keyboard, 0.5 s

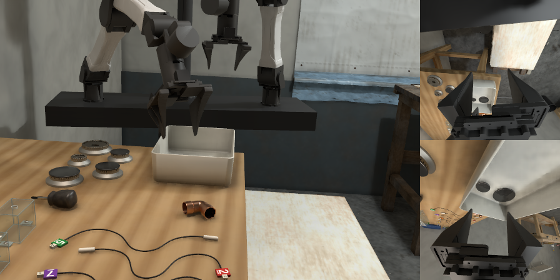R -57 286 1004, 26 81 -53, 90 -1 43, 75. L 44 173 1334, -1 100 -2, 99 2 12, 75. Camera 384, 1 29 96, 100 -5 0

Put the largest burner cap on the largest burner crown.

R> d58 f50 s23 k3 q1 l1
